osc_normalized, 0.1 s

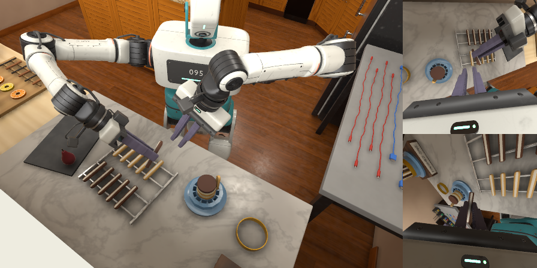R 439 -79 1031, -2 68 -73, -76 -49 -43, 14. L 426 1 1108, 0 -39 -92, -44 -83 35, 17. Base. Camera 812 98 1618, -63 -6 -77, -15 99 5

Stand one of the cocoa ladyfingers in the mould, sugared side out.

[-0.035, 0.013, 0.028, 0.039, 0.200, -0.215, 0.84, -0.010, -0.041, 0.027, -0.025, 0.090, 0.173, 0.74, 0.000, 0.000, 0.000]
